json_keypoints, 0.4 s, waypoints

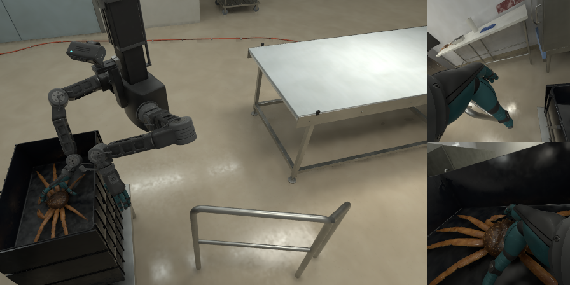R 612 88 875, 30 65 -70, 91 -41 2, 96, tips 13 -36 107, 21 130 107, 4 131 107, -13 131 104. L 397 477 1132, 10 -3 -99, 6 -100 4, 96, tips 15 12 123, 21 -106 124, 4 -106 125, -13 -107 122. Base. Camera 493 1262 2171, -44 -54 -71, -77 63 0
{"right": {"points": [575.1, 10.0, 959.1, 558.7, 111.6, 874.3, 664.5, 64.1, 876.4], "thumb": [13.2, -35.7, 107.0], "index": [21.2, 129.8, 107.3], "middle": [4.0, 131.4, 107.5], "ring": [-12.6, 131.2, 104.2]}, "left": {"points": [386.0, 480.8, 1251.0, 401.0, 418.7, 1134.0, 393.9, 534.4, 1129.3], "thumb": [15.0, 12.0, 123.1], "index": [21.1, -105.7, 124.2], "middle": [4.0, -106.2, 125.3], "ring": [-12.6, -106.9, 121.6]}, "base": [0.0, 0.0, 0.000]}

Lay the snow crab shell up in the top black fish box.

{"right": {"points": [565.1, -11.3, 1023.9, 548.6, 90.3, 939.2, 654.5, 42.9, 941.2], "thumb": [14.7, -36.4, 106.6], "index": [21.6, 129.7, 107.4], "middle": [4.1, 131.4, 107.4], "ring": [-12.5, 131.5, 103.8]}, "left": {"points": [386.1, 480.6, 1250.8, 401.0, 418.5, 1133.8, 393.9, 534.2, 1129.1]}, "base": [-0.2, 0.1, 0.000]}
